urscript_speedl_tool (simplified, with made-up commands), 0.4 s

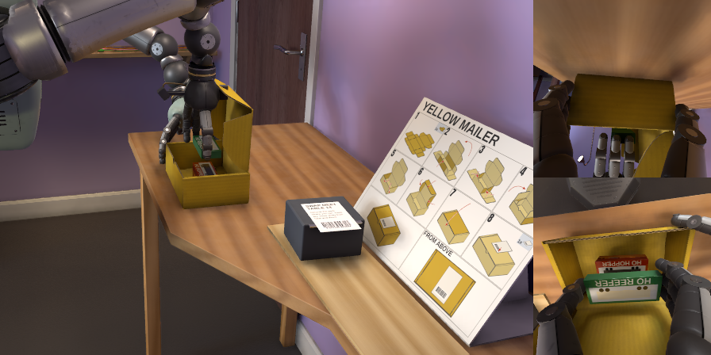R -126 460 1304, 0 100 0, -29 0 96, 105, tips 0 -61 145, 23 55 148, 0 62 147, -23 61 146. L -155 521 1410, 25 64 -72, 95 0 33, 126, tips 0 84 139, 23 -74 145, 0 -78 144, -23 -80 143. Base. Camera 1386, 2 38 92, 100 -5 0

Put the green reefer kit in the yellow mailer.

right: speedl(in_tool([0.001, 0.001, 0.019, 0.00, 0.00, 0.00]), a=5)
right: rq_move(73)
right: set_thumb([0.000, 0.000, 0.000])
right: set_index([0.000, 0.000, 0.000])
right: set_middle([0.000, 0.000, 0.000])
right: set_ring([0.000, 0.000, 0.000])
left: speedl(in_tool([0.000, 0.000, 0.000, 0.00, 0.00, 0.00]), a=5)
left: rq_move(0)
left: set_thumb([0.000, 0.000, 0.000])
left: set_index([0.000, 0.000, 0.000])
left: set_middle([0.000, 0.000, 0.000])
left: set_ring([0.000, 0.000, 0.000])
set_base([0.000, 0.000, 0.000])
